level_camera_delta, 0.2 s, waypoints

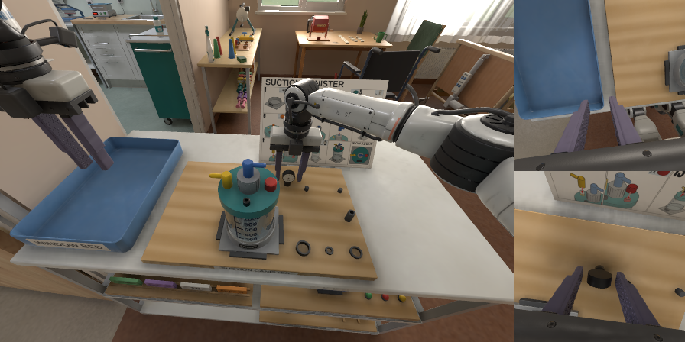R 100 444 422, 0 100 0, 100 0 -7, 57. L -325 261 288, 0 100 1, 100 1 -7, 34. Base. Head 3 45. Camera 506, 0 71 71, 100 0 0

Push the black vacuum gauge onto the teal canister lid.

R500500500500500500460 B500500500 E499500
